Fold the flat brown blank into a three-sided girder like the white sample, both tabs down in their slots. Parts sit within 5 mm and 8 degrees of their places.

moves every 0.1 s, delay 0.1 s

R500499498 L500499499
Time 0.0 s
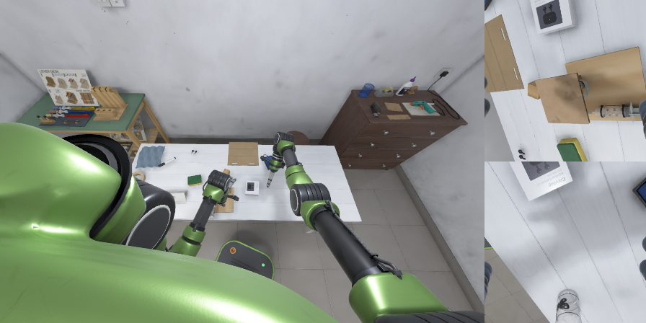C558 R544707358500600500538500592126t500425646i512574647m488574647e554626291 L482707330518588544466548419126t500575645i512426647m488426647e445654240

R505500501502499501500 L505501501500501498500
R512502505506499503500 L513504504499503496500
R525504510512497505500 L526508510498505491500
R537505514517496506500 L539511515498508487500
R546505516521494507500 L548511520497509484500
R552503516523493506500 L552509521497510482500
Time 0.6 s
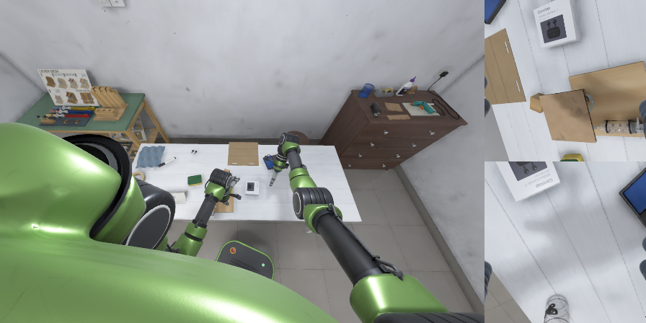C558 R552708362495599512536490593126t500425646i512574647m488574647e560631286 L491710333529586541467550420126t500575645i512426647m488426647e447655246

R554500512523492505500 L552506522497510481500
R555498509523492503500 L552503521497509481500
R554495504523491501500 L551500521498509481500
R554492501523491499500 L550497521498508481500
R554490496523490497500 L549494522498508481500
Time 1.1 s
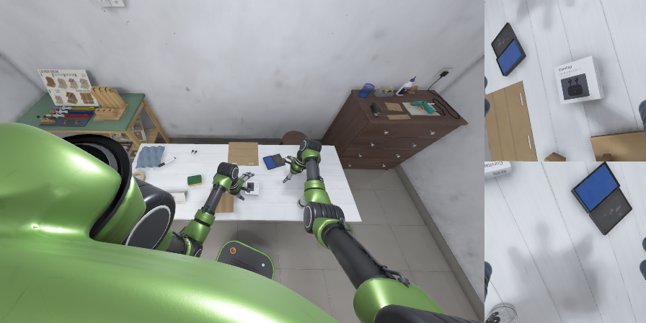C558 R572708367486590541527464589126t500425646i512574647m488574647e568639274 L511712342554577533469554422126t500575645i512426647m488426647e452657259

R554487493522490495500 L548492523498507481500
R554486488521490494500 L547489523499506481500
R553484485521490492500 L546486523499505480500
R552482480520490491500 L544483523499505480500
R550481476519490489500 L543480524499504481500
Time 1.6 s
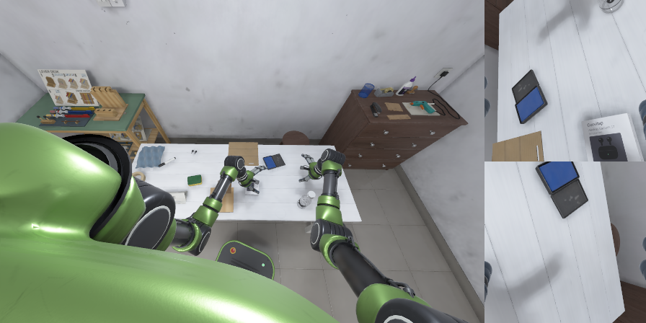C558 R593703364484576563511438577126t500425646i512574647m488574647e572647260 L531708351575561525477560423126t500575645i512426647m488426647e458656273

R548479472517489487500 L541477525499504481500
R546478469516489485500 L540475526499503481500
R540479470514490486500 L534476524500502483500
R532483473511492487500 L528479520500501486500
R522488480507495491500 L518485513500501490500
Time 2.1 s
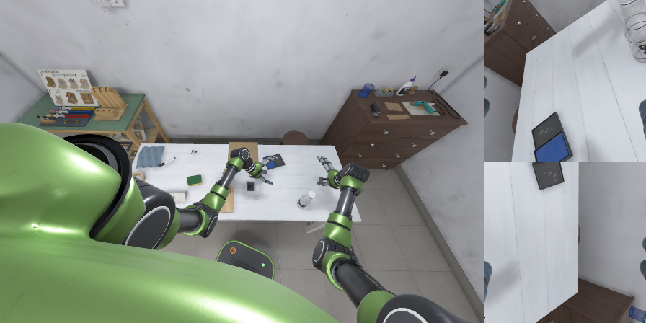C558 R610695355485564576491423563126t500425646i512574647m488574647e573651249 L545700360588543521488563423126t500575645i512426647m488426647e463654283

R511493487 L510490507
R505496494 L503495503500500497500
R500498497501500499500
hold
R499499499
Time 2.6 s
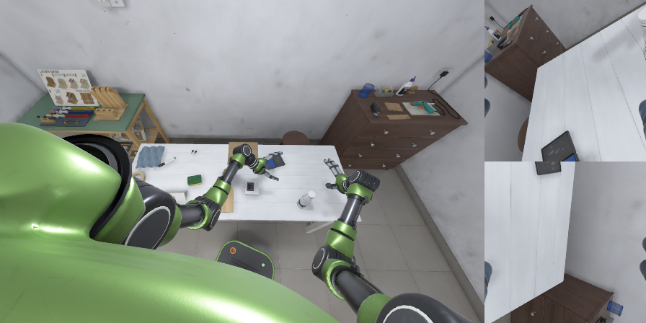C558 R616692350487560579482420558126t500425646i512574647m488574647e572653244 L550696364592535521493563423126t500575645i512426647m488426647e465653288

hold
hold
hold
R499498499 L499499498
hold
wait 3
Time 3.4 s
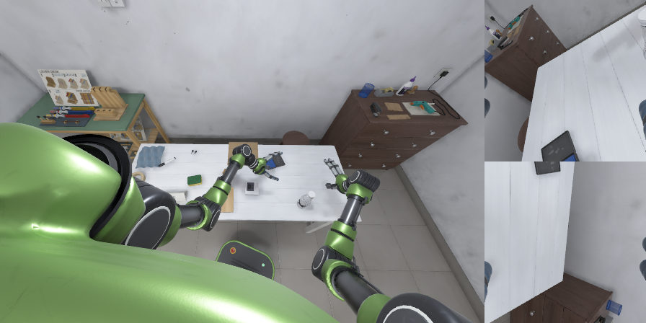C558 R615692350487560579482420557126t500425646i512574647m488574647e572653244 L550696364591535521493563423126t500575645i512426647m488426647e465653287

B503500504
B509500513
B519501526
B529502539
B537503551
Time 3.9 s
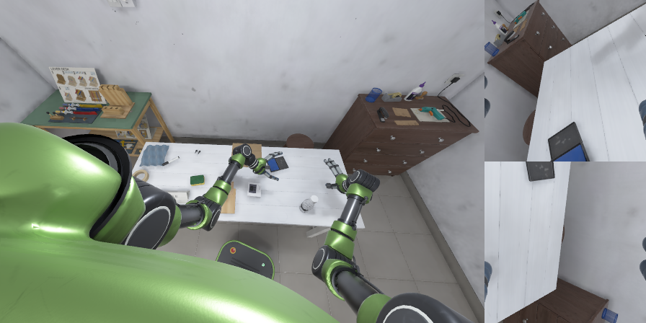C558 R616692352487559579482420557126t500425646i512574647m488574647e572653247 L551695365591535521493564423126t500575645i512426647m488426647e465653291

B543504560
B549505568
B552506572
B553506575
B553506574
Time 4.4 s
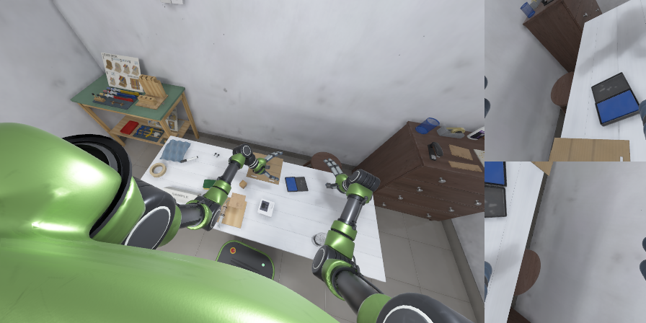C558 R615692350487560579482420558126t500425646i512574647m488574647e571653244 L550696364591535521493563423126t500575645i512426647m488426647e464653287

B551505571
B547505565
B541504558
B534503548
B525502536
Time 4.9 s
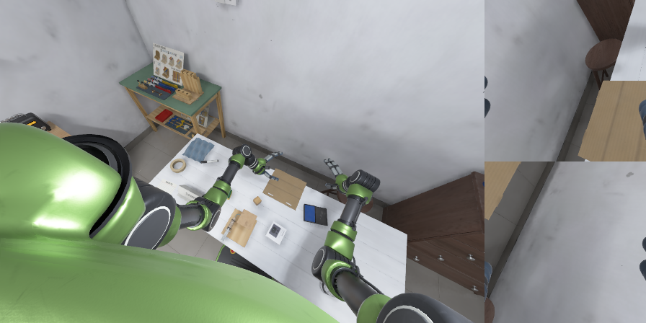C558 R615692349487560579482420558126t500425646i512574647m488574647e571653242 L550696363591535520493563423126t500575645i512426647m488426647e464653285

B516501522
B507500510
hold
hold
hold
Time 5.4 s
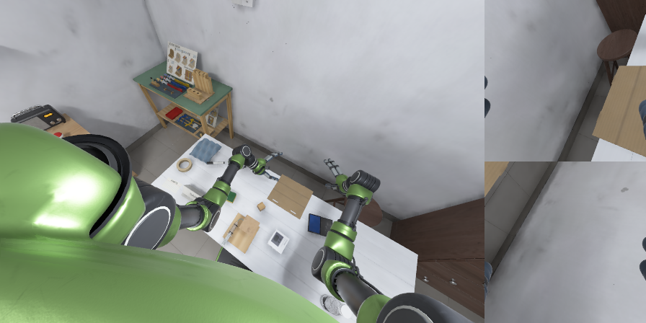C558 R615692349487560579482420557126t500425646i512574647m488574647e571653244 L550695363592535521493563423126t500575645i512426647m488426647e465653286

hold
hold
hold
hold
hold
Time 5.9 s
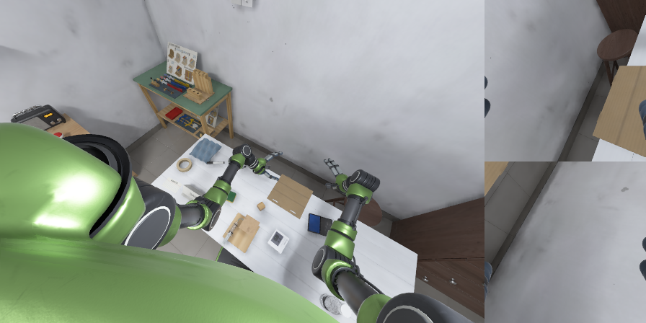C558 R615692350487560579482420558126t500425646i512574647m488574647e572653244 L550696364591535521493563423126t500575645i512426647m488426647e465653287

hold
hold
hold
hold
R499501499 L499501499
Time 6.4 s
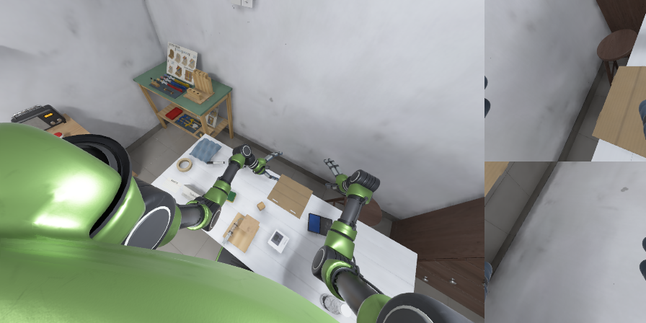C558 R615692350487560579482420557126t500425646i512574647m488574647e572653244 L550696364591535521493563423126t500575645i512426647m488426647e465653288

R499505499e501506501 L499505499e501506501
R499512498e501513501 L499512498e501513501
R499520499e501521501 L499521499e501521502
R499528499e501526501 L500528499e501525502
R500533500e501528501 L500533500e501527503
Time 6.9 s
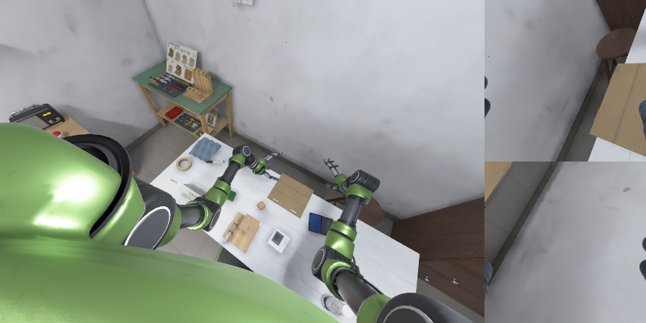C558 R615692350487560579482420557126t500425646i512574647m488574647e572652244 L550696364591535521493563423126t500575645i512426647m488426647e465652288

R500533500e501528501 L500532499e501528502
R500530499e501528501 L499530499e501528502
R499528499e501528501 L499529499e501528501
R499528498e500528501 L499528499e501528501
R499528499e501528501 L499528499e501528502
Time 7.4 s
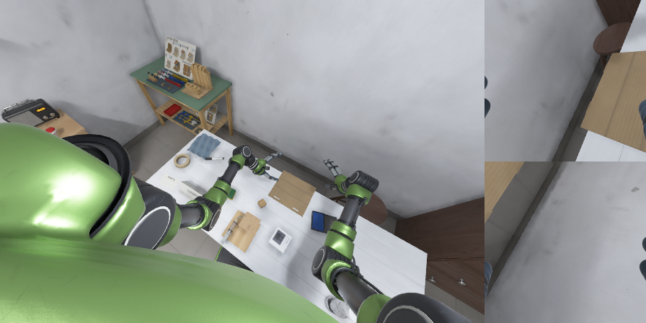C558 R615694350487560579482420557126t500425646i512574647m488574647e572653244 L550697364592535521493563423126t500575645i512426647m488426647e465653288

R499528499e501528501 L499527499e501528502
R499527499e501528501 L499527499e501528501
R499527499e501528501 L499527499e501528501
R499526499e501528501 L499527499e501528501
R500527499e501528502 L500527499e501528502
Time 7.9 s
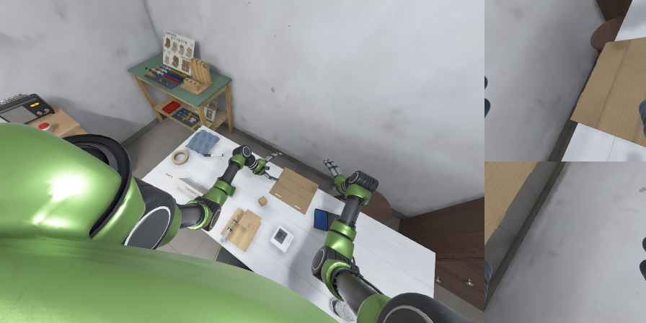C558 R615694350487560579482420557126t500425646i512574647m488574647e571653244 L550697364591535521493563423126t500575645i512426647m488426647e465653288

R500526499e501528502 L500526499e501528502
R500523499e501528502 L500523499e501528501
R499516499e501523502 L499516499e500523501
L499509499
hold
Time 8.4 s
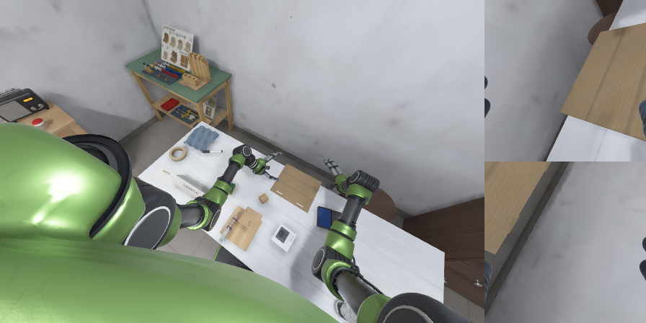C558 R615692350487560579482420558126t500425646i512574647m488574647e572653244 L550696363591535521493563423126t500575645i512426647m488426647e465653287

hold
hold
R500500500
hold
hold
R506505504502494503500 L504506502
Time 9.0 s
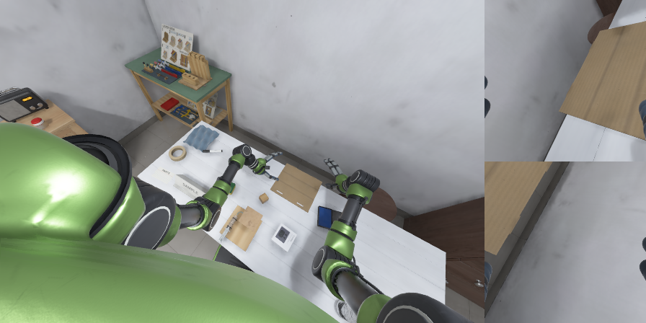C558 R615692350487560579482420557126t500425646i512574647m488574647e572653244 L550696364591535521493563423126t500575645i512426647m488426647e465653287

R512511509504488506500 L509514505
R519516514506484508500 L513521507
R522520516506482509500 L515525508
R522524515506482509500 L512527506
R520529513506482508500 L508527503
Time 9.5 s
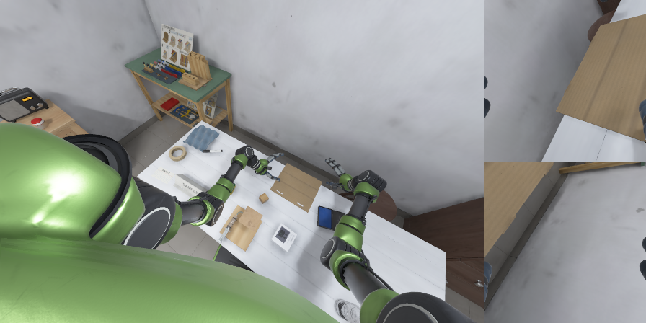C558 R621697355468553578480415549126t500425646i512574647m488574647e579649251 L554702366592535520493563423126t500575645i512426647m488426647e467652291

R514533509505487506500 L503524501
R508535506 L500520500
R501536504 L499516499
R496533504 L498513498
R490526505 L499511498
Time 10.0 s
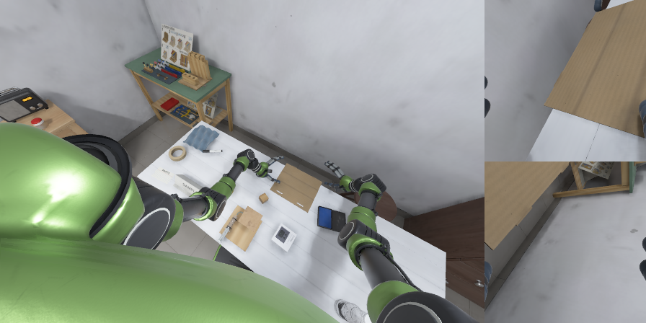C558 R625712359454546576479411542126t500425646i512574647m488574647e593638263 L556711366592534520493563423126t500575646i512426647m488426647e470650296

R485518507 L498510498
R482510508 L499512499501500500500
R483505509 L499513499t500504499
R488502507 L500513500t500506498
L500512500t500507497
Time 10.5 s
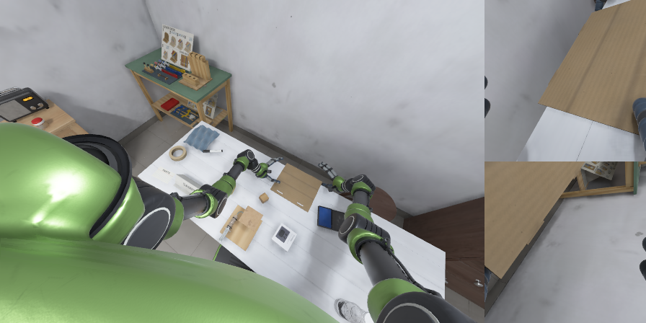C558 R620717363454547576479412542126t500425646i512574647m488574647e593637268 L556713367592534518493561421126t500569648i512426647m488426647e472649300

R497500502 Lt500509496
Lt500511495
Lt500512495
Lt500513494
R500499501 Lt500514494
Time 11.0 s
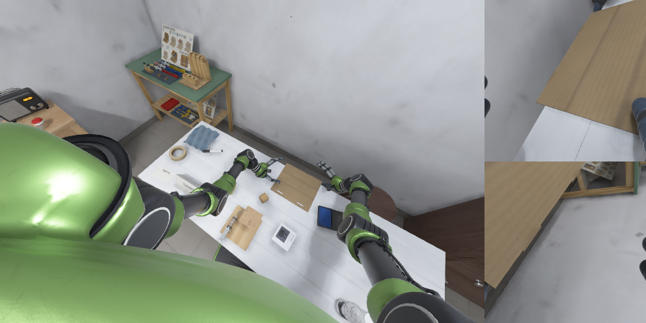C558 R619717363455547576479412542126t500425646i512574647m488574647e593637268 L556713367592535518493560420126t500570647i512426647m488426647e472648301

R502495501499503502500 Lt500514493
R504490502498507505500 Lt500515493
R507485502497512509500 Lt500515493
R509482503496516512500 Lt500516493
R509478501495519514500
R508475497495521515500 Lt500516492
